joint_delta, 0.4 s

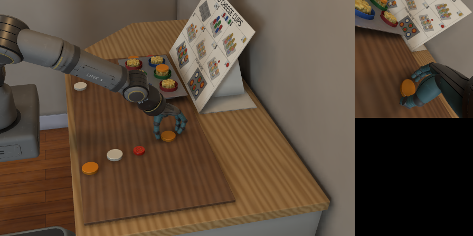R joints 69 48 55 101 -26 22 -29, 532 -136 28, 0 0 -100, 95 31 0, 53, tips 13 7 105, 18 72 106, 3 71 105. Torso joints 532. Base. Camera 286 -1123 788, 22 79 -57, 97 -25 3

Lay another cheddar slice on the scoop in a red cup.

R497503495501498494500474t500511500i500487500m500490500 B500500500
